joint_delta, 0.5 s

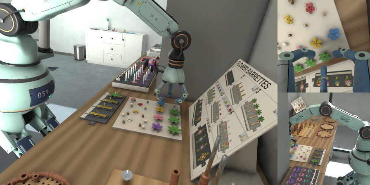R joints -7 52 62 -2 56 -27, 619 81 67, 0 0 -100, 82 58 0, 48, tips 0 -32 133, 28 16 133, -28 16 133. Torso joints 250. Base. Camera 626 -591 383, -19 89 -41, 97 25 8

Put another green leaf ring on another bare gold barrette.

R507572380501542520501t500500500i500500500m499500501
